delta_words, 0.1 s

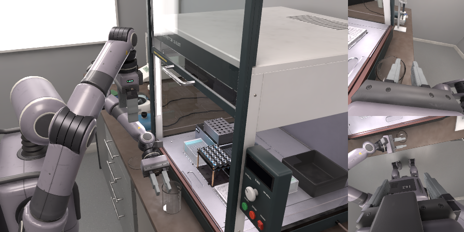R -135 412 853, 0 100 0, 38 0 -93, 94. L -40 733 887, 33 41 -85, -94 1 -35, 30. Camera 1732, 0 45 89, 100 0 0

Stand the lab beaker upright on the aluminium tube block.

R right 0 L down 1 tipaway 0 close 30
